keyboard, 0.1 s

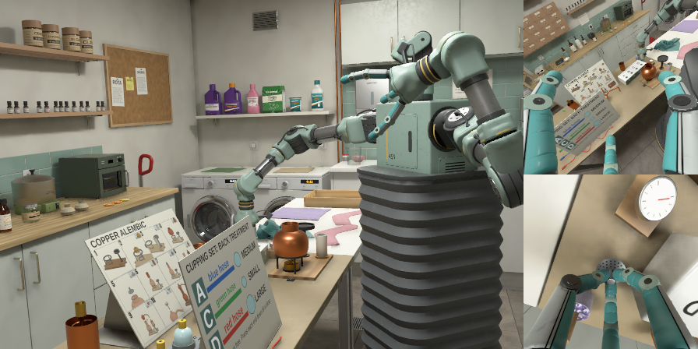R -74 529 1969, 0 100 0, -34 0 -94, 7, tips 0 -11 146, 10 6 146, -10 6 146. L 250 0 1218, -65 40 64, 65 -14 75, 142, tips 0 82 147, 71 -41 147, -71 -41 147. Base. Camera 569, -1 13 99, 100 4 0

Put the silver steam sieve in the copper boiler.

R> d4 r21 s2 q3 x7
